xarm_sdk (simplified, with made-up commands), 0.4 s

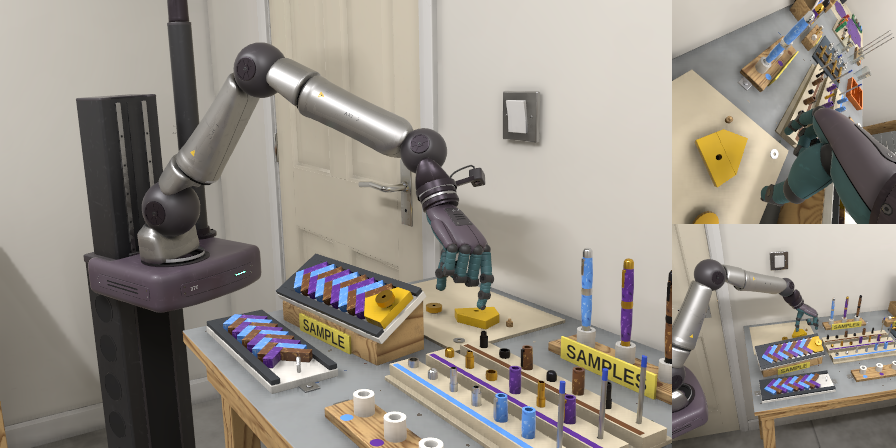R 688 83 935, -10 -9 -99, 95 -30 -6, 54, tips 15 0 124, 15 94 125, 6 44 74, -10 41 66, -21 39 59. Base. Camera 1246 -856 1295, -64 74 -22, 76 65 -4
arm.set_servo_cartesian([687.9, 83.2, 935.2, -176.3, 6.6, 72.7])
arm.set_gripper_position(477)
arm.move_thumb(14.9, -0.3, 124.4)
arm.move_index(15.4, 93.6, 125.3)
arm.move_middle(6.2, 43.5, 74.0)
arm.move_ring(-9.7, 40.7, 66.1)
arm.move_little(-20.8, 39.4, 59.3)
base.move(0.0, 0.0, 0.0)

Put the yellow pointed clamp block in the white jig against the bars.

arm.set_servo_cartesian([685.1, 103.2, 930.1, -177.5, 4.6, 91.1])
arm.set_gripper_position(478)
arm.move_thumb(14.9, -0.4, 124.4)
arm.move_index(15.4, 93.8, 125.2)
arm.move_middle(5.7, 43.6, 73.2)
arm.move_ring(-9.7, 40.9, 66.2)
arm.move_little(-21.2, 39.5, 59.0)
base.move(-0.1, -0.2, 0.0)
